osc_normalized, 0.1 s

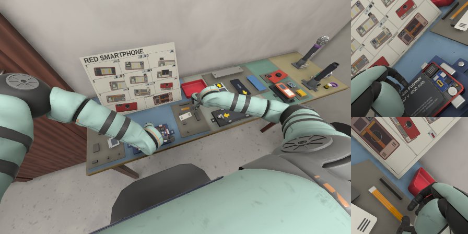R 457 -284 22, 0 0 -100, 99 -10 0, 6, tips 14 26 91, 15 52 92, 6 37 62. L 353 -18 31, -1 0 -100, -100 -1 1, 35, tips 13 -7 97, 13 -71 97, 6 -38 53. Base. Head -20 54. Camera 92 -27 585, 49 -20 -85, -34 -94 2

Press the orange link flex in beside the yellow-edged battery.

[0.001, 0.005, -0.032, 0.000, 0.000, 0.000, 0.86, 0.000, 0.000, 0.000, 0.000, 0.000, 0.000, 0.000, 0.000, 0.000, 0.007, -0.001, -0.011, 0.008, -0.001, 0.000, 0.52, 0.000, 0.000, 0.000, 0.000, 0.000, 0.000, 0.000, 0.000, 0.000, 0.000, 0.000, 0.000, 0.000, 0.000]
